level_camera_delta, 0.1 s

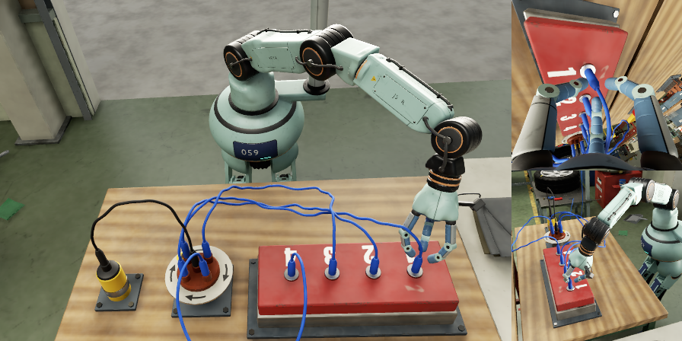R 295 792 552, -18 91 -38, -36 -42 -83, 30, tips 0 -23 147, 20 11 147, -20 12 147. Base. Camera 960, -5 69 72, 100 7 0

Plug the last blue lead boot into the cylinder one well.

R504473510500500500510t500496500i505503500m495503500 B500500500
